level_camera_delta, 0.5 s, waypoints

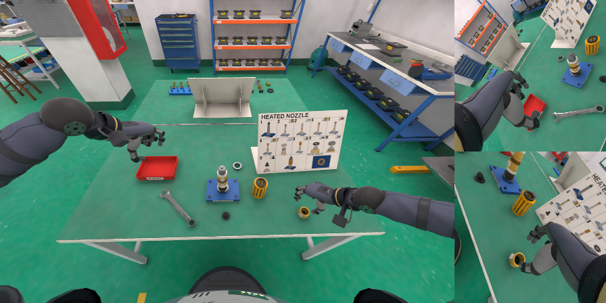R 309 602 264, -1 100 0, -62 0 79, 54, tips 15 12 124, 24 81 125, 6 80 125, -10 40 66, -21 39 59. L -238 377 338, 0 100 0, -49 0 -87, 38, tips 15 -10 114, 15 -83 115, 7 -44 74, -10 -40 66, -21 -39 60. Base. Head 0 48. Camera 685, 0 74 67, 100 0 0

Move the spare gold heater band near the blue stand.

R514503493500506500502t500500500i500501500m500502501r500500500l500500501 L499500501500500500501t500500500i500500500m500500500r500500499l500500500
